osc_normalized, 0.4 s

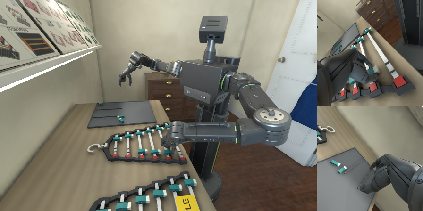R 379 -412 223, 0 0 -100, 96 -26 0, 36, tips 13 6 105, 12 72 106, 5 36 62, -8 34 56, -18 33 50. L 419 107 28, -2 3 -100, 40 92 2, 14, tips 12 -21 104, 13 -58 105, 6 -37 60, -8 -34 53, -18 -33 47. Base. Camera 823 479 523, -59 -69 -42, -77 63 4

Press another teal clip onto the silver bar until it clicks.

[0.000, 0.000, 0.000, 0.000, 0.000, 0.000, 0.11, 0.000, 0.000, 0.000, 0.000, 0.000, 0.000, 0.000, 0.000, 0.000, 0.000, 0.000, 0.000, 0.000, 0.000, 0.000, 0.001, 0.002, 0.047, -0.026, 0.007, 0.000, 0.64, 0.000, 0.000, 0.000, 0.000, 0.000, 0.000, 0.000, 0.001, 0.006, 0.000, 0.000, 0.012, 0.004, 0.001, 0.014, 0.000, 0.000, 0.000]
